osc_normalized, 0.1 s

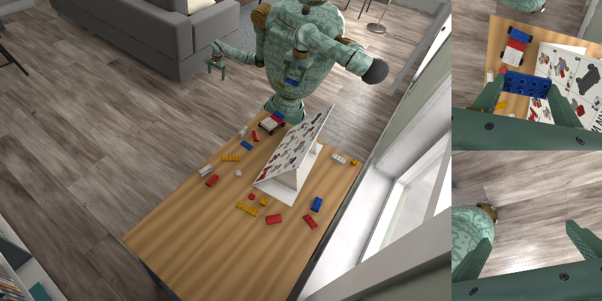R 194 -472 681, 1 0 -100, 5 -100 1, 110. L 371 152 1053, 1 2 -100, -7 100 2, 63. Base. Camera 1325 555 1741, -50 -39 -78, -67 74 6

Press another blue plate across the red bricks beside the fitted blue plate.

[0.000, 0.000, 0.000, 0.000, 0.000, 0.000, -1.00, -0.008, -0.055, -0.157, 0.004, 0.001, -0.065, 0.04, 0.000, 0.000, 0.000]
